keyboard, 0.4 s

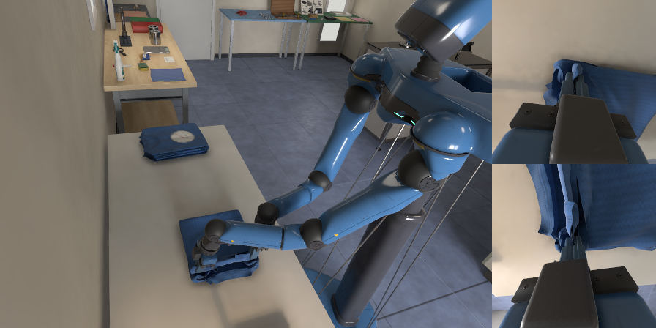R 129 1015 767, -13 99 -7, -34 2 94, 5. L -72 1016 694, -24 97 2, -32 -10 94, 8. Base. Camera 1061, 6 60 80, 99 -10 0

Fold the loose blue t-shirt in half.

R> d2 r5 s16 l1 z54 L> d5 r5 s15 k2 l1 z57
